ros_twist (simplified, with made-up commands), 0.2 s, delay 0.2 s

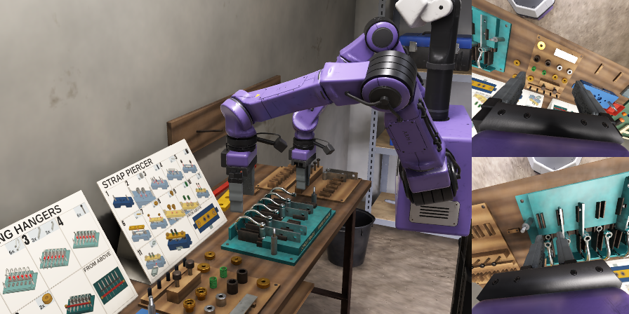R 409 -207 115, 1 0 -100, 20 98 0, 26. L 479 285 261, 0 0 -100, 0 100 0, 94. Base. Camera 177 1411 759, 26 -91 -32, -96 -26 -2

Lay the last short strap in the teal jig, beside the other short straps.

right_twist: {linear: {x: -0.045, y: -0.225, z: 0.000}, angular: {x: 0.00, y: 0.00, z: 0.00}}
right_gripper: {position: 0.026}
left_twist: {linear: {x: 0.000, y: 0.000, z: 0.000}, angular: {x: 0.00, y: 0.00, z: 0.00}}
left_gripper: {position: 0.094}
cmd_vel: {linear: {x: 0.000, y: 0.000}, angular: {z: 0.00}}
